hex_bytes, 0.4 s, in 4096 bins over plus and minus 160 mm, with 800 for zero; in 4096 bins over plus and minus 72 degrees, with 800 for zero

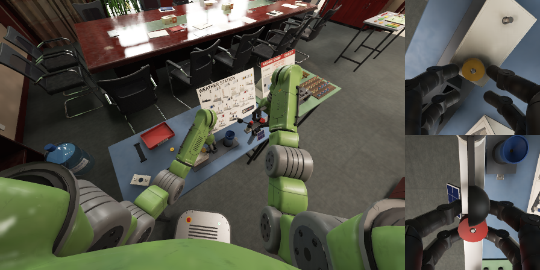R 298 534 441, 0 100 0, -55 0 84, 16, tips 19 -15 145, 18 17 145, -18 17 145, -18 -16 145. L 15 691 384, 0 100 -1, -91 0 42, 31, tips 18 23 147, 18 -24 147, -18 -23 147, -18 23 147. Base. Camera 808, 0 83 56, 100 0 0

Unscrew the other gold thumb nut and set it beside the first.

800800800800800800FC680080080080080080080080080080080080085C74A7FD7F4803DABC19800800800800800800800800800800800800800800800
